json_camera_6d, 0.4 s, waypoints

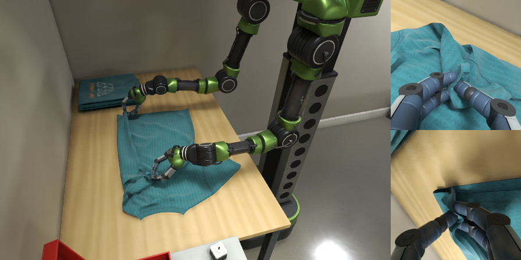R -358 -89 1440, -55 76 34, 83 47 29, 0, tips 0 -5 144, 12 5 147, -12 4 145. L -166 180 1112, -78 62 11, -49 -70 52, 0, tips 0 5 144, 12 -6 146, -12 -7 145. Base. Camera 1716, 1 -77 -64
{"right": {"position": [-0.358, -0.089, 1.440], "rotation": [-0.061, -0.441, 0.895, 0.833, 0.472, 0.289], "gripper": 0.000, "thumb": [0.000, -0.005, 0.144], "index": [0.012, 0.005, 0.147], "middle": [-0.012, 0.004, 0.145]}, "left": {"position": [-0.166, 0.180, 1.112], "rotation": [-0.400, -0.344, -0.850, -0.489, -0.704, 0.515], "gripper": 0.000, "thumb": [0.000, 0.005, 0.144], "index": [0.012, -0.006, 0.146], "middle": [-0.012, -0.007, 0.145]}, "base": [0.000, 0.000, 0.000]}

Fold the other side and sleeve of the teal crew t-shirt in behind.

{"right": {"position": [-0.349, -0.091, 1.443], "rotation": [-0.061, -0.441, 0.895, 0.833, 0.472, 0.289], "gripper": 0.000, "thumb": [0.000, 0.024, 0.124], "index": [0.012, -0.023, 0.130], "middle": [-0.012, -0.020, 0.132]}, "left": {"position": [-0.156, 0.178, 1.114], "rotation": [-0.400, -0.345, -0.849, -0.489, -0.704, 0.515], "gripper": 0.000, "thumb": [0.000, -0.025, 0.124], "index": [0.012, 0.020, 0.131], "middle": [-0.012, 0.014, 0.133]}, "base": [0.008, 0.000, 0.000]}
